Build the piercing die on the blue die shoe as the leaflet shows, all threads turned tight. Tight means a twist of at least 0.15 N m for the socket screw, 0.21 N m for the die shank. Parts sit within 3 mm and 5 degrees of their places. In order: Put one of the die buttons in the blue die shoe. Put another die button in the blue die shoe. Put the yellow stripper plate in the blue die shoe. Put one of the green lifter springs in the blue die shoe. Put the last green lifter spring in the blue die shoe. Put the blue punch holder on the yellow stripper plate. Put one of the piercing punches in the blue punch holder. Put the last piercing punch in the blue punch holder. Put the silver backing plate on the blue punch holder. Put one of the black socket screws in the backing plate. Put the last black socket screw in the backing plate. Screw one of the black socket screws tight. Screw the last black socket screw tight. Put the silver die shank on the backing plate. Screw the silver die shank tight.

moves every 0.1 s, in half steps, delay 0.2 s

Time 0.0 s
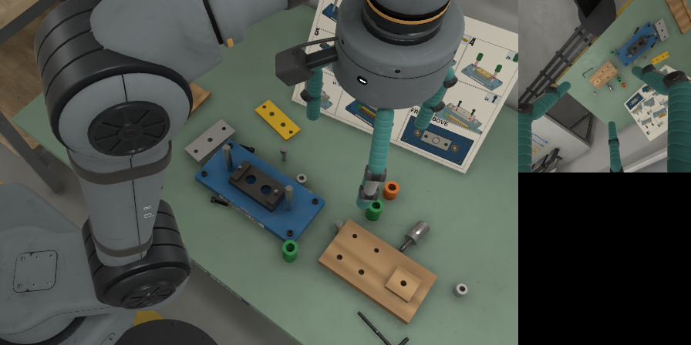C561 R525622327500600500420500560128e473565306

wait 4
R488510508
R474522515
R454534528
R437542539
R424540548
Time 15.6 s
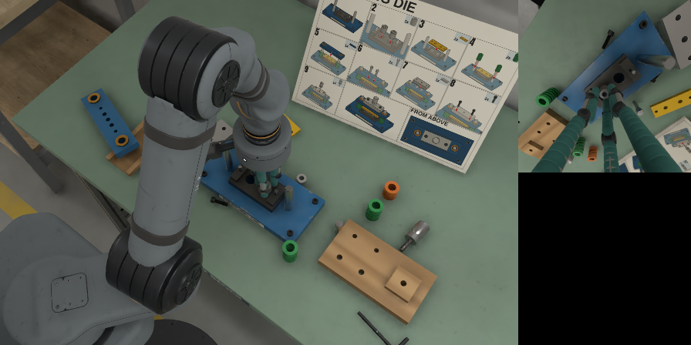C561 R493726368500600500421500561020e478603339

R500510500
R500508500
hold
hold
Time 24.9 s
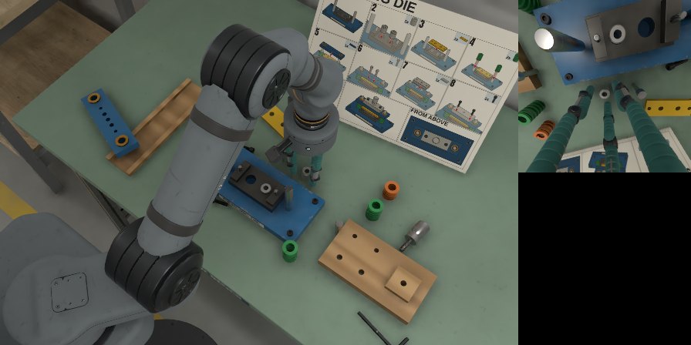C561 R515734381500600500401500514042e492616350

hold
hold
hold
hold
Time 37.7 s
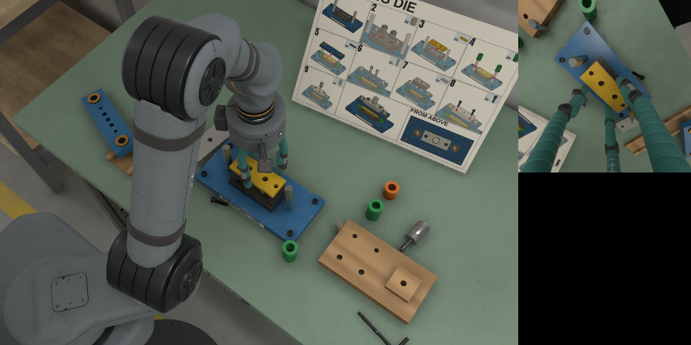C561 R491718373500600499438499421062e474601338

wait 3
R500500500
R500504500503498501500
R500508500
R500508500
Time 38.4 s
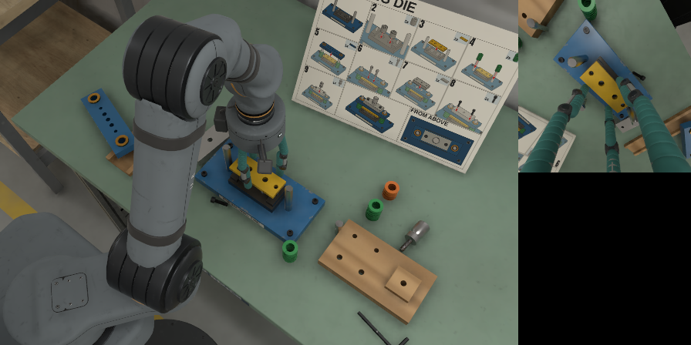C561 R491719373500600499439499421062e474601338

R500508500
R500510500
R499510498
R499508498
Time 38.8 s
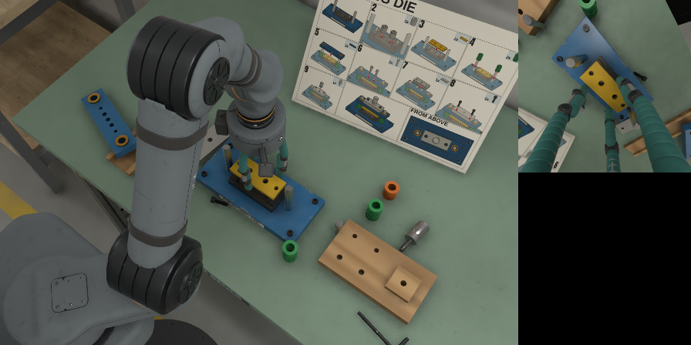C561 R491721373500600500439500421062e475602339

R500508500
R500508500
R500508500
R500508500
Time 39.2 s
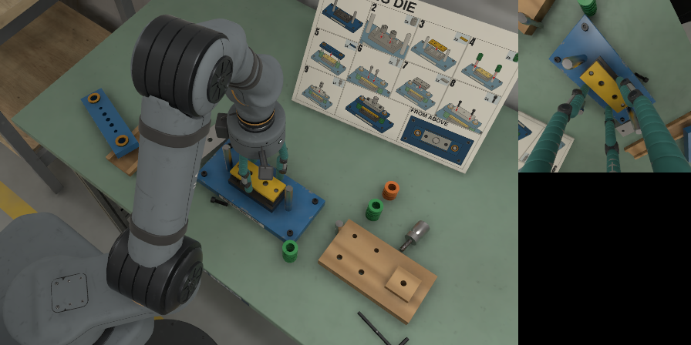C561 R491723373500600500439500421062e476603341

R500506500
hold
R500498500
hold
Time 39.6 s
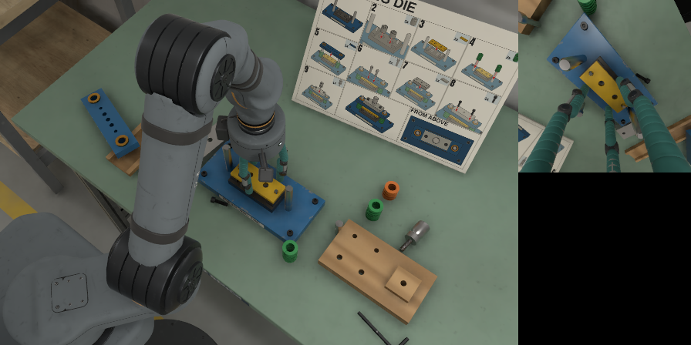C561 R491725373500600500439500421062e476604342

hold
hold
hold
hold
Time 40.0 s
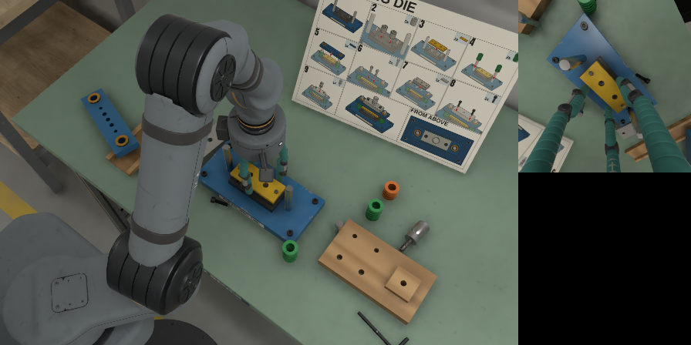C561 R491725373500600500439500421062e476604342

R500500500500500500511
hold
hold
hold
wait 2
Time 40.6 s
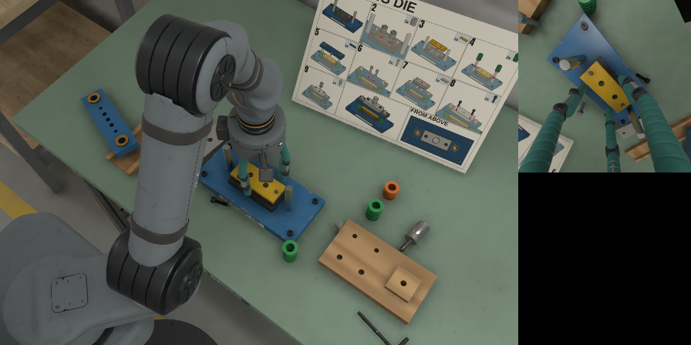C561 R491725373500600500439500421074e476604342

R499490498
R499472498
R501450494
R504426488500498500500
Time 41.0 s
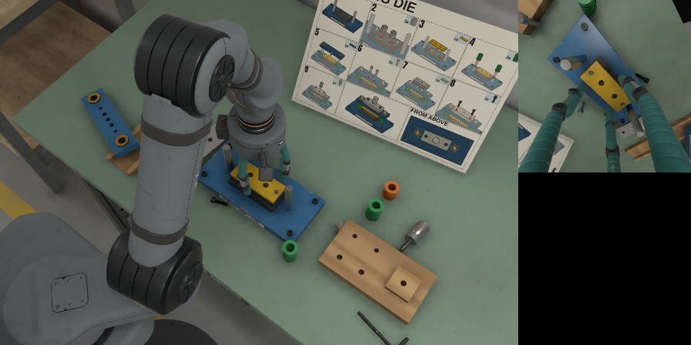C561 R491724373500600500439500421074e476603341

R510416469500494500500
R521420445499490498500
R530438422497486499500
R535466405498482501500
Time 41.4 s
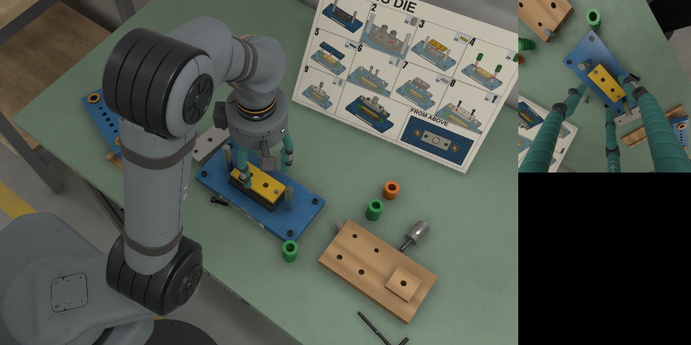C561 R492708368500600501442501419074e471597330

R536496396498480501500
R538518395498480501500
R533542413497482499500
R522566440497488499500
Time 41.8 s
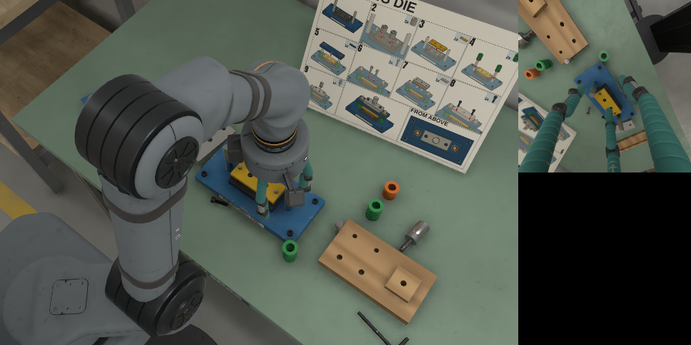C561 R500702348500600501453501411074e470593312

R513568465499494498500
R508552483499496498500
R503530491
R501512497
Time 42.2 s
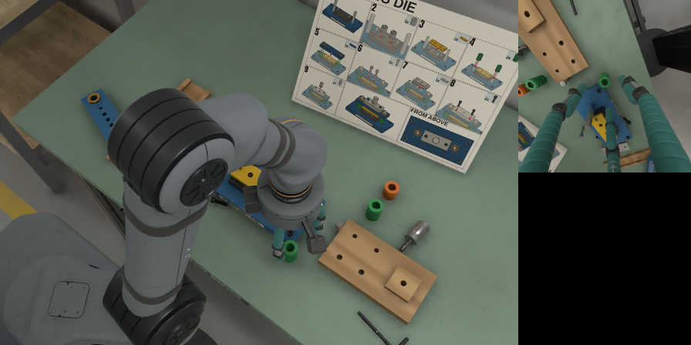C561 R504715336500600500461500408074e476595309

hold
hold
hold
hold
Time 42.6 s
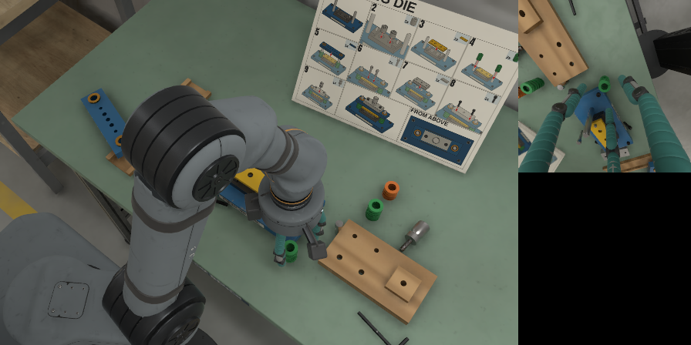C561 R505718335501600500462500408074e479596311

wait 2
R500518500500500500476
R500536500
R501544502
R499544503
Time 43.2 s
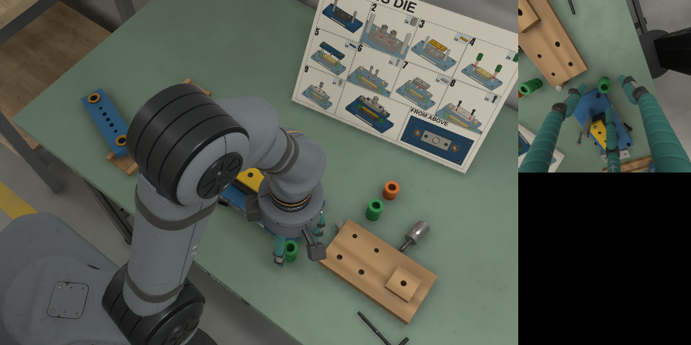C561 R504720335501600500462500408073e480597312

R498536501
R500524500
R500512500
hold
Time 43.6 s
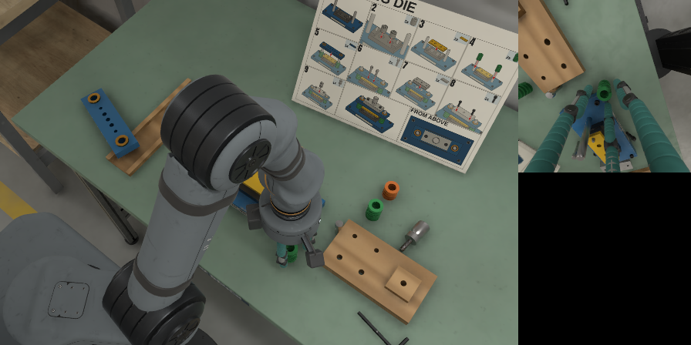C561 R504729336500600500462500408050e486601318

hold
R500498500501500502460
R500500500501500502460
R502500499500500500460
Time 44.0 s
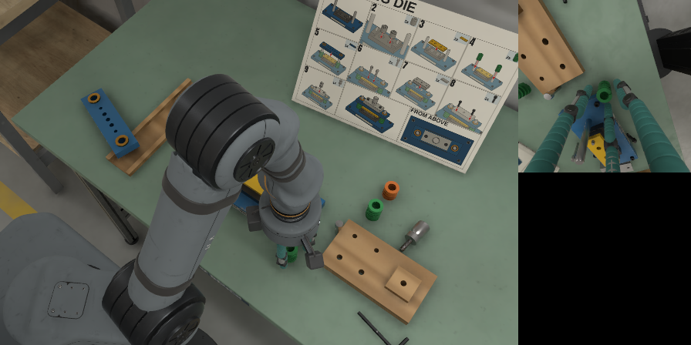C561 R504730336501600500462500408050e487602319

R500500500500500500460
R500500500500500500463
R500500500
hold
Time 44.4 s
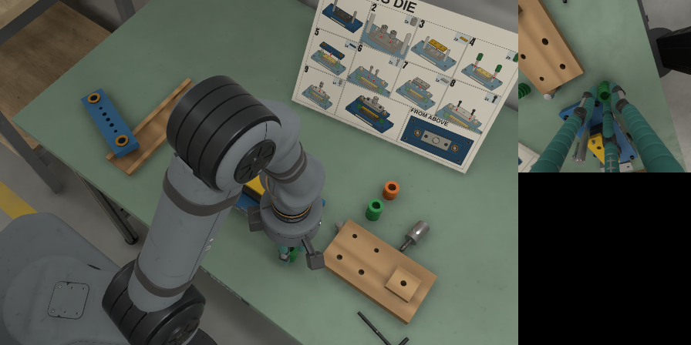C561 R504730336500600500462500408029e487602318

hold
hold
hold
hold
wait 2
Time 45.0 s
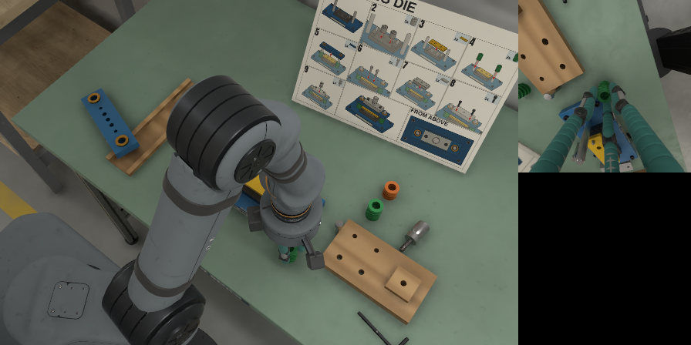C561 R505730336500600500462500408028e487602318

hold
R500496500
R500482500
R498462501
R494436506
R492416513500498500500
R485404524498496501500
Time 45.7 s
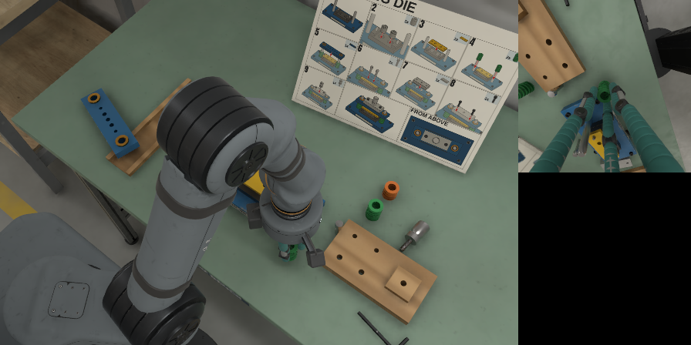C561 R504726336500600500462500408028e484600316

R475404538498494501500
R462422559498492501500
R450444577498488501500
R443466591498486501500
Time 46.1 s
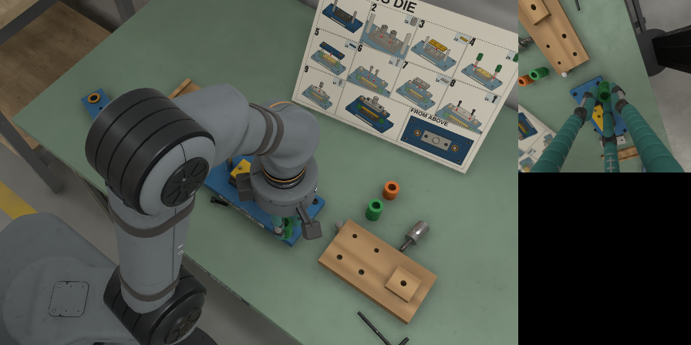C561 R501706341501600500464501407028e471593308

R439484596501486502500
R439496596501484502500
R441502595501484502500
R444506588501486502500
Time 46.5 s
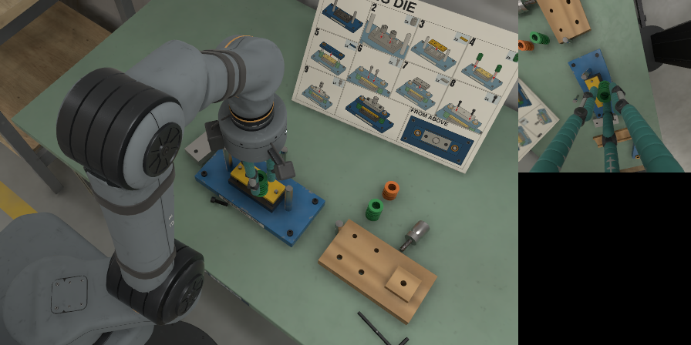C561 R489697359500600499473500404028e465592315

R450506579501488502500
R462506559503492501500
R475508538503494501500
R488504518
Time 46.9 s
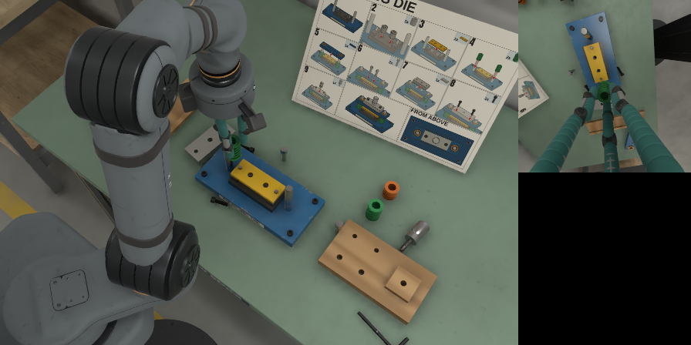C561 R477698378500600499484499401028e463594330

hold
hold
hold
hold
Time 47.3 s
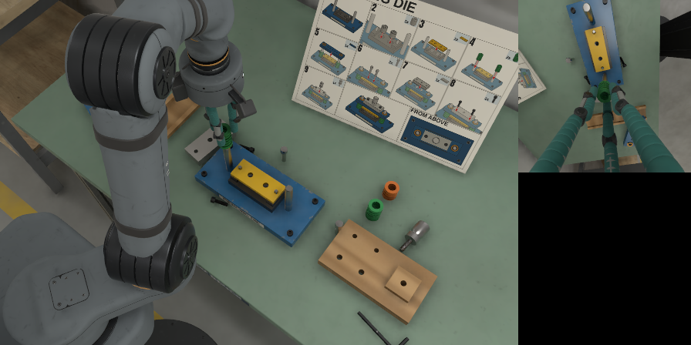C561 R474699384500600500487500401028e462595334

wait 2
R502502499
R501506497
R501510497
R501510497
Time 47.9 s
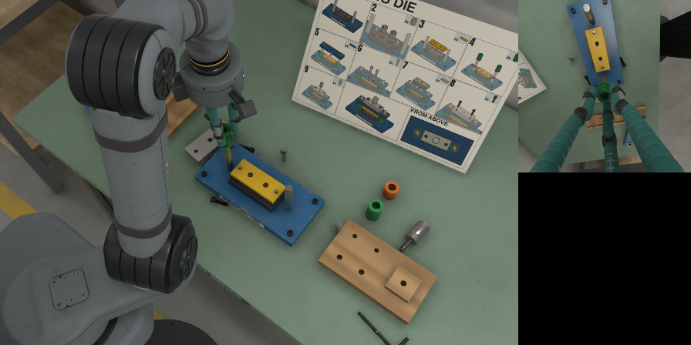C561 R474699384500600500487500401028e462595334

R499510498
R500510500
R500508500
R500508500
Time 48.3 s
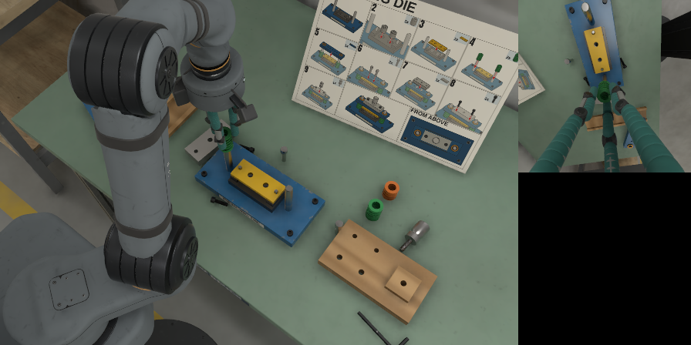C561 R474702383500600500487500401028e462595335

R500510500
R500510500
R500508500
hold
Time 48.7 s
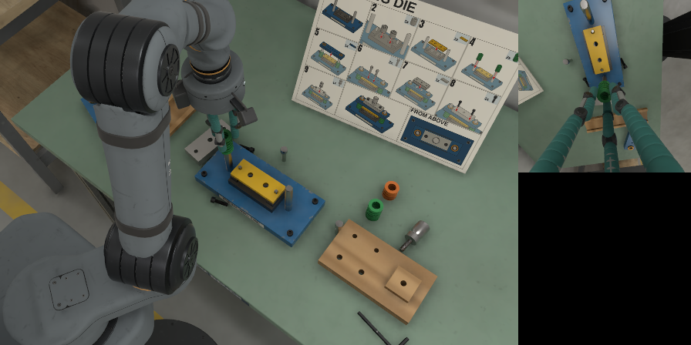C561 R474704383500600500486500401028e463596336

hold
hold
R500512500
R500528500
